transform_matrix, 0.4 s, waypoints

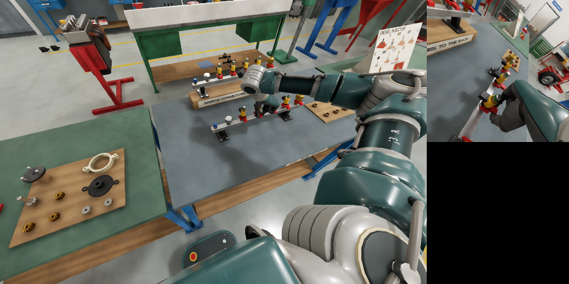R 498 -420 103, -1 1 -100, 5 -100 -1, 7, tips 15 30 124, 16 58 126, 6 45 63, -10 43 56, -22 42 51. Base. Camera 122 -33 554, 55 -22 -80, -37 -93 0
matrix: 0.999 0.048 -0.012 0.498 0.048 -0.999 0.009 -0.420 -0.012 -0.010 -1.000 0.103; gripper: 0.007; thumb: 0.015 0.030 0.124; index: 0.016 0.058 0.126; middle: 0.006 0.045 0.063; ring: -0.010 0.043 0.056; little: -0.022 0.042 0.051
base: 0.000 0.000 0.000

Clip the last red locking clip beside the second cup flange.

matrix: 0.990 0.031 0.138 0.461 0.043 -0.995 -0.086 -0.412 0.135 0.091 -0.987 0.139; gripper: 0.029; thumb: 0.015 0.014 0.124; index: 0.015 0.077 0.125; middle: 0.006 0.044 0.069; ring: -0.010 0.041 0.062; little: -0.021 0.039 0.055
base: 0.000 0.000 0.001
